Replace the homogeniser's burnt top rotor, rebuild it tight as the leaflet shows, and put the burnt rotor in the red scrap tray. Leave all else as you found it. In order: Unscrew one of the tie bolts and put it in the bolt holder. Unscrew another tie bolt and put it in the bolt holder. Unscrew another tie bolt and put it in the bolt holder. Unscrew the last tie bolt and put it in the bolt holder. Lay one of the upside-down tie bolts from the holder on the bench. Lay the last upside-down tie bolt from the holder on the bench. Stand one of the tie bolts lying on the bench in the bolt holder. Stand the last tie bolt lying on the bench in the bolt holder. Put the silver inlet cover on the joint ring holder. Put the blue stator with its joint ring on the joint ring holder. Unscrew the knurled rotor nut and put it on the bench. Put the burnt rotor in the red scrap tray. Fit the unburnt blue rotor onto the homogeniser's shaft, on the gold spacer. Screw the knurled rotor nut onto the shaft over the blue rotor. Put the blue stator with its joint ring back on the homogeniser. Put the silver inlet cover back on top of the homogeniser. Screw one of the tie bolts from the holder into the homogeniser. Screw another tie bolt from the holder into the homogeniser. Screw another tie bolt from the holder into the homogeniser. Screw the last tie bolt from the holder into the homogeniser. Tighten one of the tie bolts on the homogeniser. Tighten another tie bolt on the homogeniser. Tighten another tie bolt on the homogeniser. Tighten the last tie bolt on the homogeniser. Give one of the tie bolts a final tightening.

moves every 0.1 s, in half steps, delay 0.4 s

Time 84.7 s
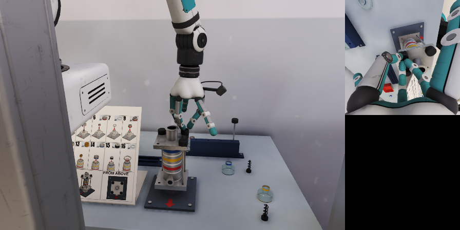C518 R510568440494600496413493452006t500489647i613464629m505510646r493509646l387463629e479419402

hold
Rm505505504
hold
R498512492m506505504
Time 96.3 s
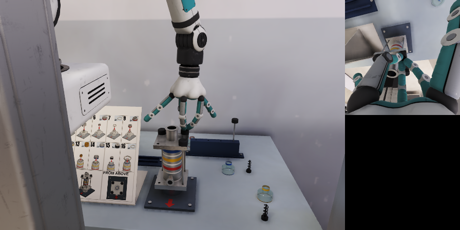C518 R510568439494600496542499409006t500488647i613464629m506508646r492507646l387463629e479419401

R496516495505388507500t500504498r505504501
R496516495505390507500m500503502
R496516495505390507500t500505497m500504502r505505501
R497518494505390507500r505506501
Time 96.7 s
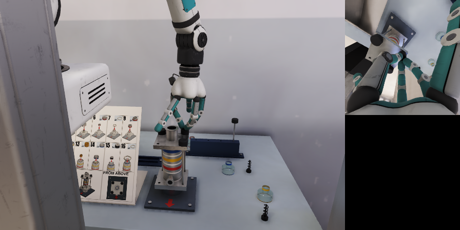C518 R510568439495600496597504476005t500488648i613464629m506507646r492506646l387463629e479419401

R497518494505390507500m500505502
R496516495505390507500t500501500m500506503r505507502
R494516494505390507500t500498502r505508503
R494516494503390506500t500498501m501507504r505509503
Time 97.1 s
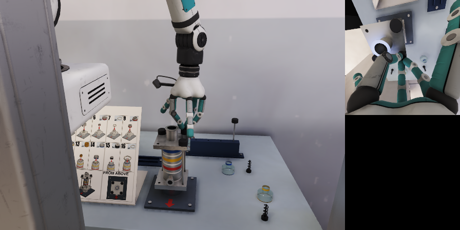C518 R510568439495600496590507544004t500488647i613464629m506506646r493506646l387463629e479419401

R494516494503390506500t500498501r505510503
R494516494503390506500m501507504
R495518493505390507500t500498501r504510503
R494518494505390507500m501507504r504511503
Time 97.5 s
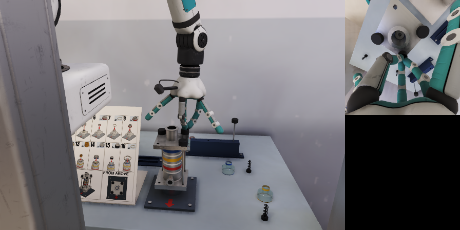C518 R510568439494600496521505598001t500491646i613464629m506506646r494505645l387463629e479419401

R494518494504390505500m502507503
R497518494504390505500t500497502r503510503
R497518494503390506500m503507503r501507502
R495518493503390506500t500496502
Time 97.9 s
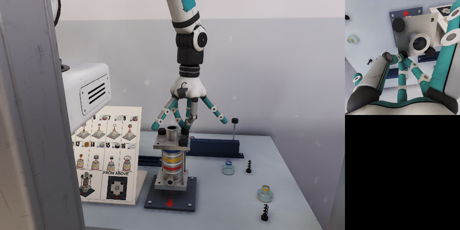C518 R510568439494600496445500584002t500491646i613464629m506508646r494506646l387463629e479419401

R495518493504390505500r500506502
R495516493506390506500t500494502
R497516494506394506500t500494503m504504503r499503501
R499516493503428504500t500493504m505504504r499501501
